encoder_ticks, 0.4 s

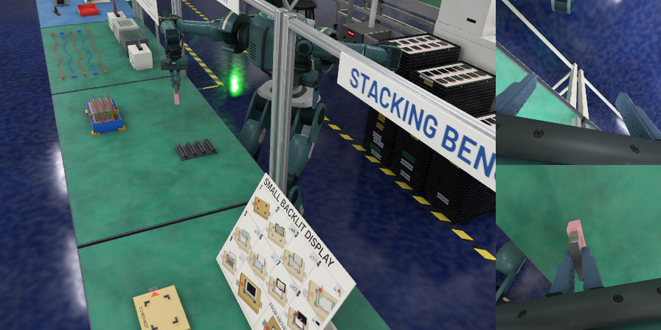R joints 76 82 -67 129 -87 98 9, 331 -330 149, 1 -1 -100, 62 -79 1, 11. L joints 122 68 -102 126 -70 98 -122, 337 269 230, -1 0 -100, 0 100 0, 110. Torso joints 348. Base. Camera 1717 950 960, -70 -46 -55, -55 84 0
2908,2977,1283,3515,1061,3163,2150,11,3437,2825,891,3480,1257,3164,658,110,348,0,0,2048

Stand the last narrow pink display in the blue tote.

3017,2928,1259,3373,1092,3241,2403,8,3437,2825,893,3479,1258,3166,658,110,347,0,0,2048
